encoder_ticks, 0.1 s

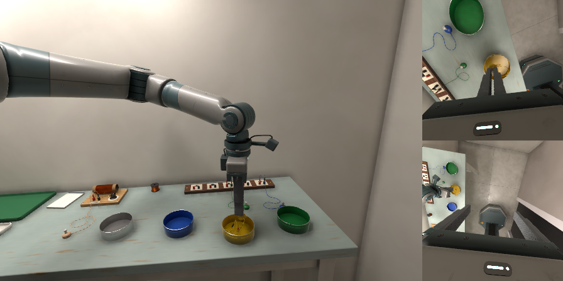R joints 116 0 -83 65 -68 106 -110, 596 89 504, 0 0 -100, 0 -100 0, 128. L joints 81 62 -99 97 83 -74 23, 579 439 69, 0 0 -100, -24 -97 0, 7. Torso joints 751. Camera 500 -37 405, 2 96 -27, 100 -4 -6
3371,2043,1100,2785,1272,3257,795,128,2974,2753,920,3155,2997,1205,2308,7,751

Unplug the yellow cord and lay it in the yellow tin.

3372,2042,1100,2783,1272,3257,795,128,2957,2743,913,3154,2986,1231,2400,5,750
